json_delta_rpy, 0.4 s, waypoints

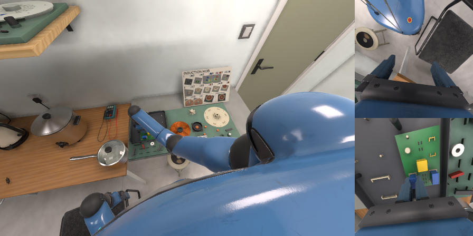R 582 -2 854, -1 0 -100, -96 29 1, 15. L 221 248 861, 0 0 -100, -20 98 0, 94. Base. Camera 94 -32 1620, 51 -26 -82, -45 -89 0

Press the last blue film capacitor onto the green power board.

{"right": {"position": {"x": 0.0, "y": 2.4, "z": 0.4}, "rotation": {"roll": 0.1, "pitch": 0.0, "yaw": 0.0}, "grip": 0.00}, "left": {"position": {"x": 0.0, "y": 0.0, "z": 0.2}}, "base": {"forward": 0.2, "left": -0.1, "turn_left": 0.0}}
